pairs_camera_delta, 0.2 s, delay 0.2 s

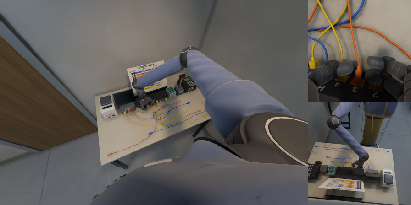R -56 47 1115, 22 48 85, -89 45 -2, 22, tips 0 -23 160, 15 21 160, -15 21 160. Base. Camera 938, 0 -61 -79

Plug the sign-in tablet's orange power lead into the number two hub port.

position x=+0 y=-2 z=-2 grip=+1 thumb thumb_x=+0 thumb_y=+0 thumb_z=-1 index index_x=+0 index_y=+1 index_z=+0 middle middle_x=+0 middle_y=+0 middle_z=+0 | base forward=+0 left=+0 turn_left=+0.0
